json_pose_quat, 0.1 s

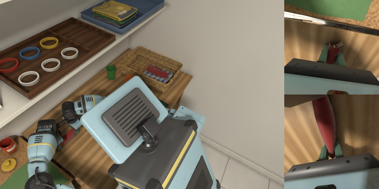R 624 23 816, -1 1 -100, 100 -4 -1, 18. L 631 153 816, 0 0 -100, 100 -3 0, 24. Base. Camera -1 359 1867, 33 -59 -74, -83 -55 7
{"right": {"position": [0.624, 0.023, 0.816], "rotation": [0.004, -0.722, -0.692, 0.000], "gripper": 0.018}, "left": {"position": [0.631, 0.153, 0.816], "rotation": [0.001, 0.719, 0.695, 0.000], "gripper": 0.024}, "base": [0.000, 0.000, 0.000]}

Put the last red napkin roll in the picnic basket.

{"right": {"position": [0.624, 0.023, 0.815], "gripper": 0.015}, "left": {"position": [0.631, 0.153, 0.815], "rotation": [0.001, 0.718, 0.696, 0.000], "gripper": 0.023}}
